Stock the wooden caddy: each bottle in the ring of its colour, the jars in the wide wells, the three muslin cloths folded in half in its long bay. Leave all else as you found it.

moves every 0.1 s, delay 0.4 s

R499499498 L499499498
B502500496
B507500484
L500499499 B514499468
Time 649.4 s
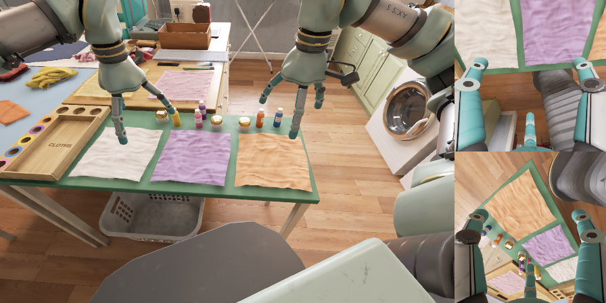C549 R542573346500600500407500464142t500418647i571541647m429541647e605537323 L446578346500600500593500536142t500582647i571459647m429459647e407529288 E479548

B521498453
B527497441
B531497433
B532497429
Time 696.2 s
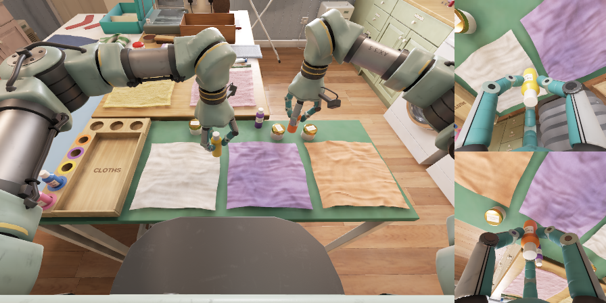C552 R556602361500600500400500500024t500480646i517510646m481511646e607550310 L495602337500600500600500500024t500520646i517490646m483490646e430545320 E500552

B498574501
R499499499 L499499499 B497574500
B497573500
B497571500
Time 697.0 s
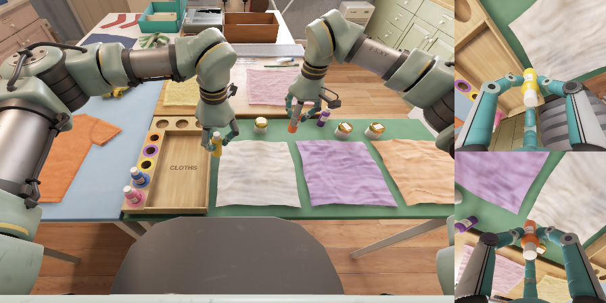C552 R556602361501600500400501500024t500480646i517510646m481511646e608550310 L495602337500600499600500500024t500520646i517490646m483490646e431545320 E500552

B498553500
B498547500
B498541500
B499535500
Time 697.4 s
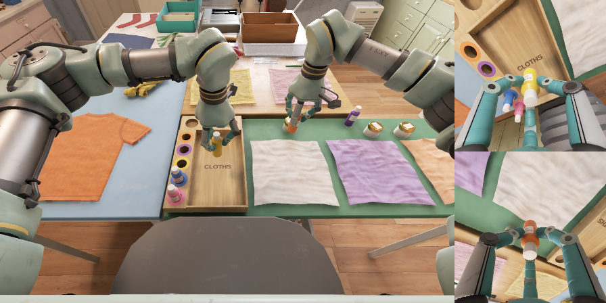C552 R556602361501600500400501500024t500480646i517510646m481511646e608550310 L495602337500600499600500500024t500520646i517490646m483490646e431545320 E500552

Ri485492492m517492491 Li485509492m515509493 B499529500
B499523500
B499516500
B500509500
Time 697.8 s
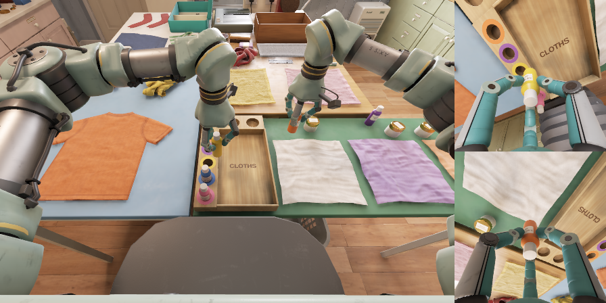C552 R557602361501600500400501500024t500480646i517510646m481511646e607550310 L495602337500600500600500500024t500520646i517490646m483490646e430545320 E500552

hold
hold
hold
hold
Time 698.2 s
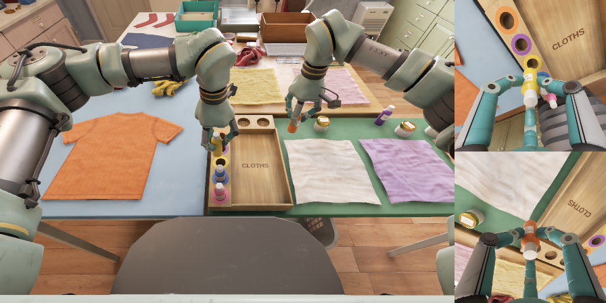C552 R557602361501600500400501500024t500481646i517510646m482511646e606550310 L495602337500600499600500500024t500520646i517490646m483490646e429545320 E500552

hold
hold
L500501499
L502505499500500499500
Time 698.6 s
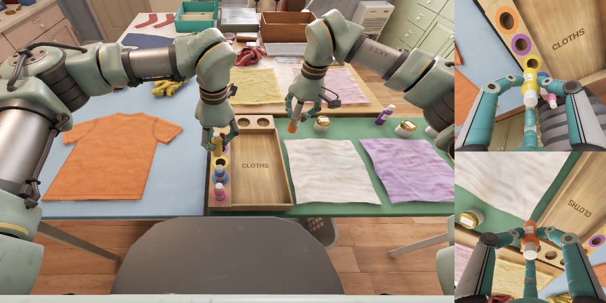C552 R556602361500600500400500500024t500481646i517510646m482511646e604550310 L495602337500600499600500500024t500520646i517490646m483490646e427545320 E500552

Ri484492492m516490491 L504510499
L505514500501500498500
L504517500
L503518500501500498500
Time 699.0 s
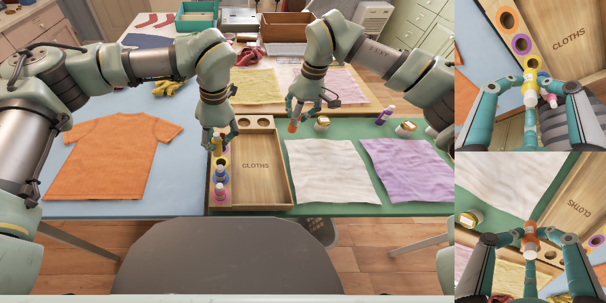C552 R556602361500600500400500500024t500481646i517510646m482511646e604550310 L495602337500600500600500500024t500520646i517490646m483490646e427545320 E500552

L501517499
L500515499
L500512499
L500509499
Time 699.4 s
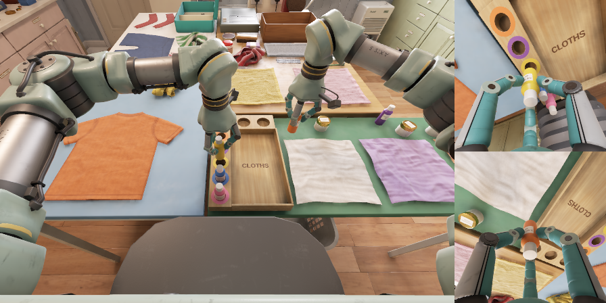C552 R556602361500600500400500500024t500481646i517510646m482511646e604550310 L497607337501600500600499500024t500520646i517490646m483490646e428548320 E500552

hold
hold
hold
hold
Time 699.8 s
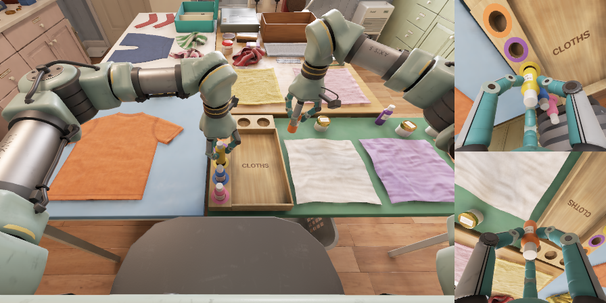C552 R556602361500600500400500500024t500481646i517510646m482511646e604550310 L497612337502600500600498500024t500520646i517490646m483490646e428552320 E500552

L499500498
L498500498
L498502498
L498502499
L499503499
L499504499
